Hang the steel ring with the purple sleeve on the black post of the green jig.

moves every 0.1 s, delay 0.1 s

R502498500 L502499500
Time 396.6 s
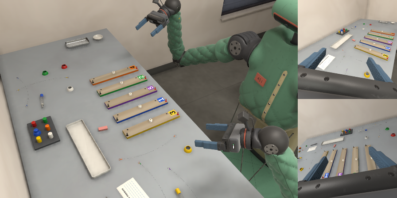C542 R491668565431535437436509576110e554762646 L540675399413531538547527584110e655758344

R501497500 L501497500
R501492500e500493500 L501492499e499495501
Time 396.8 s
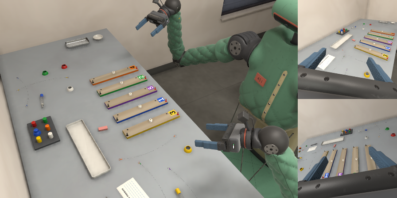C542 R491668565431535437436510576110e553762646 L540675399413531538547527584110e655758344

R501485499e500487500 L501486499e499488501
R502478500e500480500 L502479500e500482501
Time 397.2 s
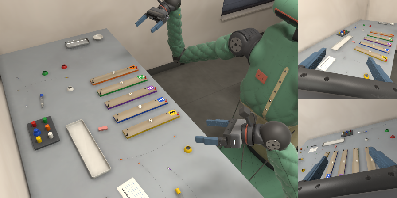C542 R491660565431535437436510576110e553755646 L540667399413531538547527584110e655751344

R502471499e497472502 L501471499e496475500
R502474499e499475501 L501475500e498477501
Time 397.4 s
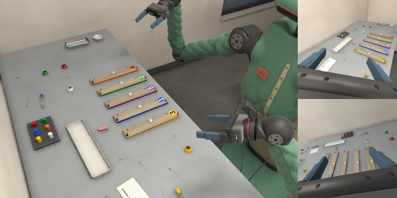C542 R491654565431535437436509576110e552749647 L540661399413531538547527584110e654745344

R501476500e501478500 L502477500e499479501
R501477500e501479500 L502477500e500480501
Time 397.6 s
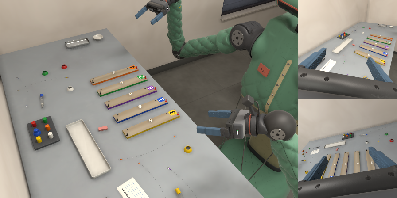C542 R491650564431535437436510576110e552744647 L540657399413531538547527584110e654741344

R502476500e500478500 L502476499e499479501
R502477500e500478500 L502477499e499480501
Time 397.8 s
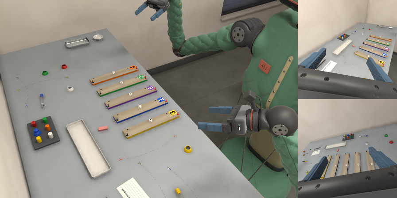C542 R491645565431535437436510576110e552739647 L540652399413531538547527584110e654736344

R502477500e500478500 L502477499e499480501
R502477499e500478500 L501477500e499479501
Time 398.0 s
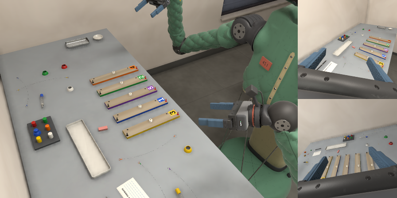C542 R491641565431535437436510576110e552735647 L540648399413531538547527584110e654731344

R502476499e500477500 L501477500e499479501
R502476500e500478500 L502477500e499480501
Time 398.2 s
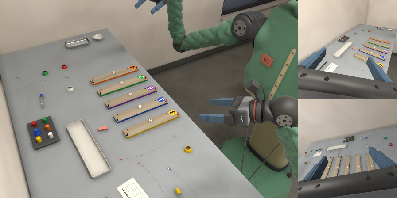C542 R491636564431535437436510576110e552730647 L540643399413531538547527584110e654727344

R502477500e500478500 L502477500e499480501
R501479500e501481499 L502479500e500481502
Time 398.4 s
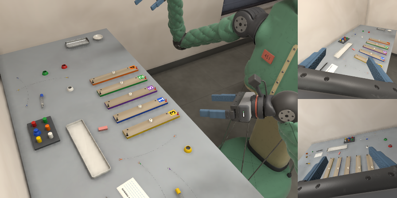C542 R491632565431535437436510576110e552726647 L540639399413531538547527584110e654722344

R501484500e504486497 L501485499e503485503
R502491500e503493498 L502492499
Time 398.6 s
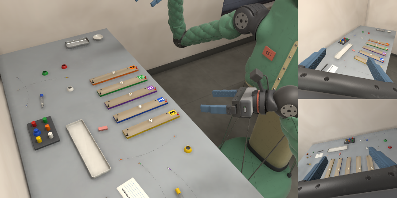C542 R491628565431535437436510576110e553723646 L540635399413531538547527584110e655719344

hold
hold
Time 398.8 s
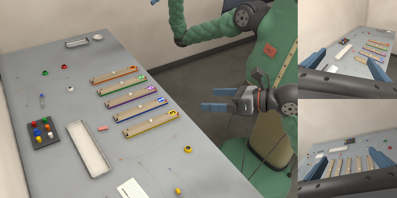C542 R491628565431535437436510576110e554723646 L540635399413531538547527584110e656718344

hold
L501498500
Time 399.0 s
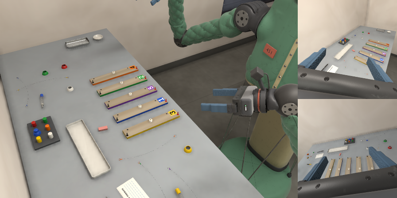C542 R491628565431535437436510576110e553722646 L540635399413531538547527584110e656718344

hold
B500495500
B500484500
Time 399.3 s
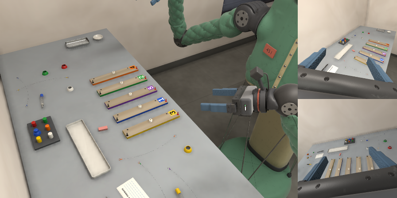C542 R491628565431535437436510576110e553722646 L540635399413531538547527584110e655718345

B500471500
B500460500
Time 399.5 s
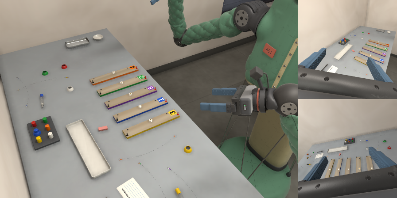C542 R490627567430535437436509576110e550723651 L539635401413531539547527584110e652718350

B500455500
R500499502 B500455500
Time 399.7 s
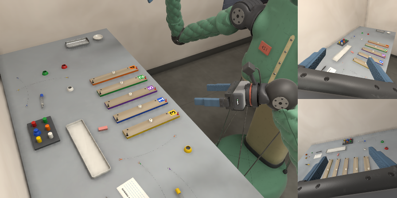C542 R484628575431535437436509576110e546723659 L534635410413531538547527584110e647718357

B500460500
B500470500
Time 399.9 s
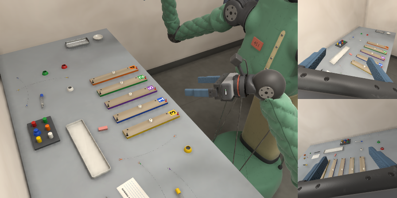C542 R479628584431535437436510576110e541722666 L528635418413531538547528584110e643718364

B500484500
hold
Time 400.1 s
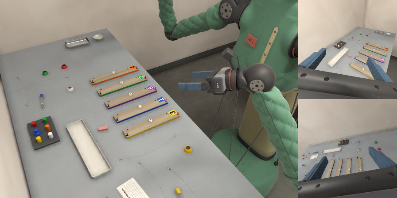C542 R476628588431535437436510576110e539722670 L526635423413531538547528584110e642718368

hold
hold
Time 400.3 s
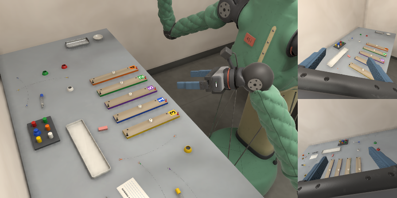C542 R477628588431535437436509576110e538721670 L526635422413531538547527584110e642718368

hold
hold
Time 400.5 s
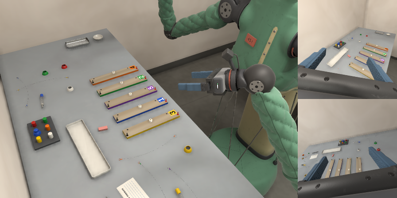C542 R477627587431535437436509576110e539722670 L526635422413531538547527584110e641718368

hold
hold
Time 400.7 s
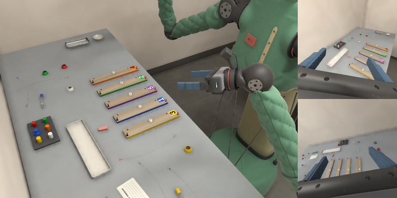C542 R476628589431535437436510576110e539722670 L526635423413531538547527584110e641718368

hold
R502498499 L501505497500500500485
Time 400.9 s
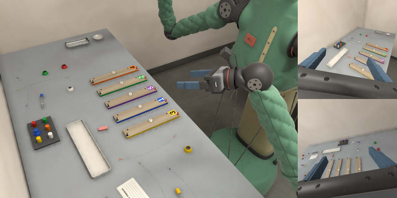C542 R476628588431535437436510576110e539722670 L526635423413531538547527584110e641718368

L499514495499500498471
L497530490497500495500
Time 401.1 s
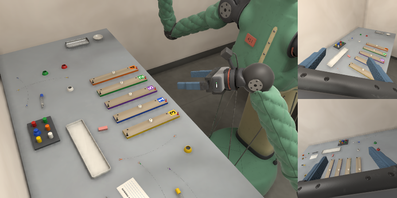C542 R476628588431535437436510576110e539722669 L526637422413531538547527584110e643719368

L497541486496500492462
L497548484495500489500
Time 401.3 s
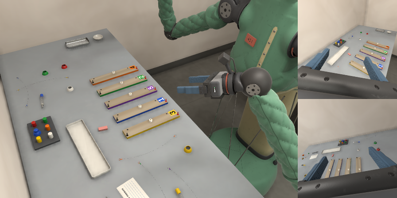C542 R476628588431535437436510576110e539722669 L525644420415536537548528583072e647720368

L497549485493500487485e514500497
L497550485492500485500e510496496
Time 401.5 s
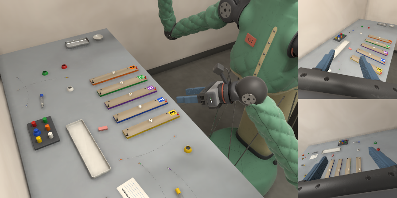C542 R476628588431535437436510576110e539722669 L524654417418544536550527582057e651720367

L498550487492500483486e506493494
L498550486492500482500e502490493
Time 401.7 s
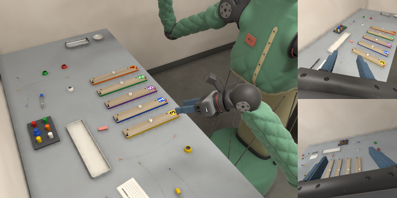C542 R476628588431535437436510576110e539722669 L523664414423555533553526581041e653719366

L498549487491500481485e497490493
L498549488491500480500e491489495
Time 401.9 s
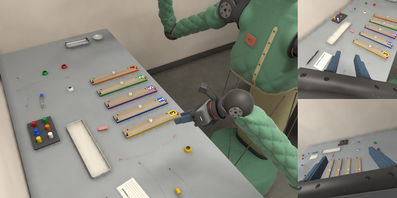C542 R476628588431535437436510576110e539722669 L522675411431566530557523579027e653717365

L499549489490500479500e487489495
L499549489490500479500e483491497
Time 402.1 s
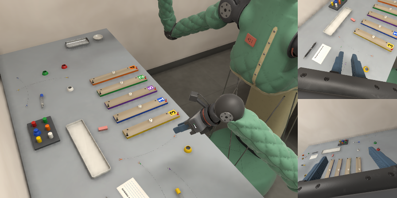C542 R476628588431535437436510576110e539722669 L521685409441577525560520578022e651714364

L499549489490500478500e479491498
R502498500 L499549491489500477500e475492501
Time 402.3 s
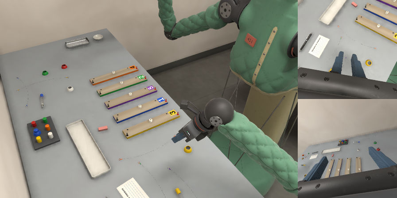C542 R476628588431535437436510576110e539722669 L521696407454587519563517576022e648713363

L499549492489501476500e473483497
L499548494489501475500e473468489
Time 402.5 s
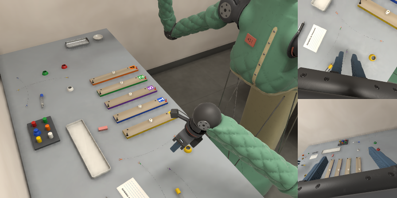C542 R476628588431535437436510576110e539722669 L520706405469594512565512575022e643710363

L500547494489500475500e471457485
L500540495491500480500e474461488
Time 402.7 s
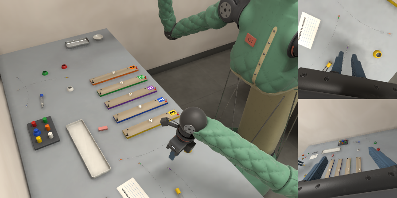C542 R476628588431535437436510576110e539722669 L519717404486599505567506574022e638701359

L501534496493500486500e479468492
L502521498497500493500e489485497
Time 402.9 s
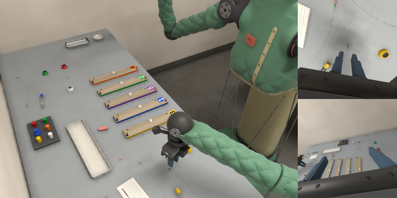C542 R476628588431535437436510576110e539722669 L519725403500600498568501573022e634694357

L502513499e494497501
L501505500
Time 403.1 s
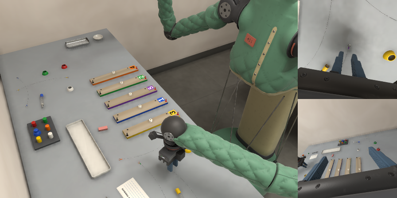C542 R476628588431535437436510576110e539722669 L519730402504600496568500574022e633693357

L501501500
hold
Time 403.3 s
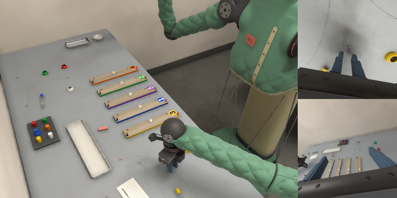C542 R477628588431535437436509576110e539722669 L519731402504600497568500574022e633693357

hold
hold
hold
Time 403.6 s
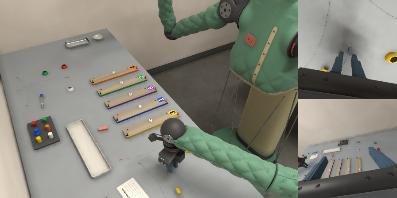C542 R476628588431535437436510576110e539722669 L519731402504600497568500574022e633693357

L502498500
L502497500
hold
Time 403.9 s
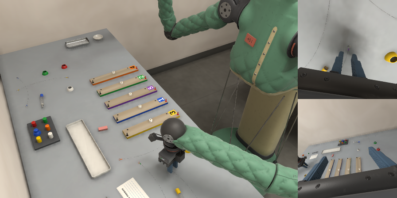C542 R476628588431535437436510576110e539722669 L519731402504600497568500574022e633693357

L501498500
hold
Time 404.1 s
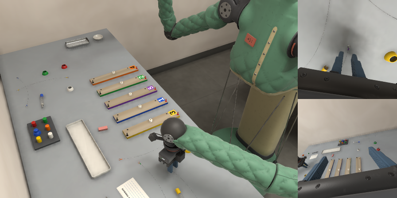C542 R476628588431535437436510576110e539722669 L519730402504600497568500574022e633693357

hold
L501500500
L500502501500499500500
L499503502500498500500
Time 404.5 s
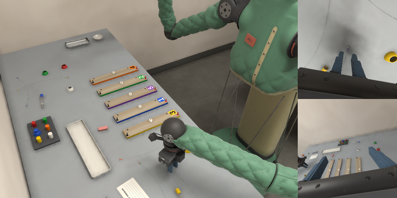C542 R476628588431535437436510576110e539722669 L519731403504600497568500574022e633694357

L498504502
L499504502500499500500
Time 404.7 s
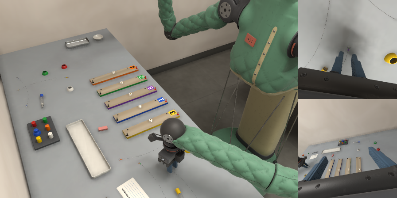C542 R476628588431535437436510576110e539722669 L519732403504600497567500575022e632694358

L500504501500499500500
L501503501
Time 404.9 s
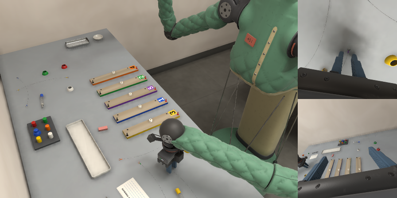C542 R476628588431535437436510576110e539722669 L518733403504600497566500575022e632695358

L501502500500499500500
L502501500
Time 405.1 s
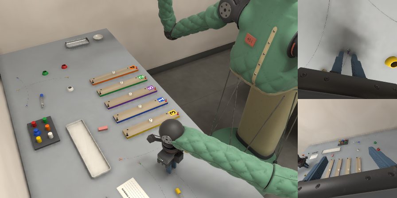C542 R476628588431535437436510576110e539722669 L518733404504600497566500575022e632695358

L502501499
L502501500
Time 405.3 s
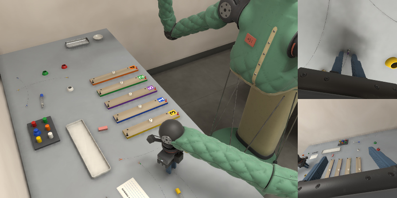C542 R476628588431535437436510576110e539722669 L518734404504600497565500576022e632695358

L502501500
hold
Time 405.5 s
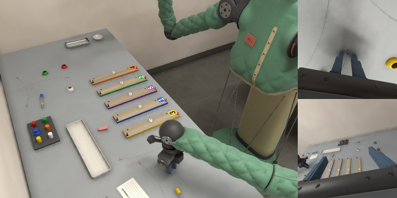C542 R476628588431535437436510576110e539722669 L519734404504600497565500576022e632695358

L502501499
L501499500
hold
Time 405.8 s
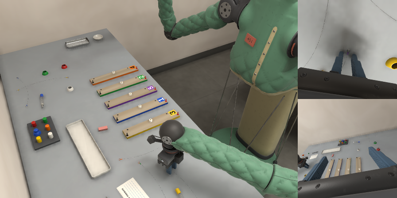C542 R476628588431535437436510576110e539722669 L519734404504600497565500576022e633695358

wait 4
L501499500500500500492
hold
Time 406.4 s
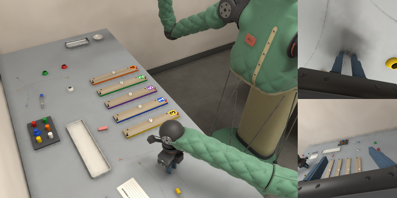C542 R476628588431535437436510576110e539722669 L519734404504600497565500576022e632695358

hold
hold
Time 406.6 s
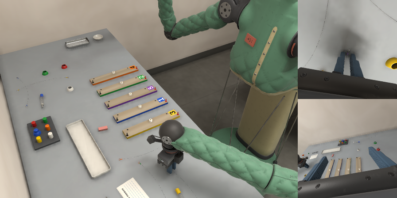C542 R476628588431535437436510576110e539722669 L518734404504600497565500576014e632695358

L501499500500500500486
hold
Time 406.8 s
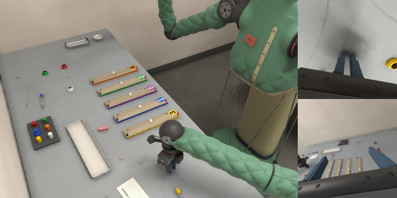C542 R476628588431535437436510576110e539722669 L518734404504600497565500576002e632695358

hold
hold
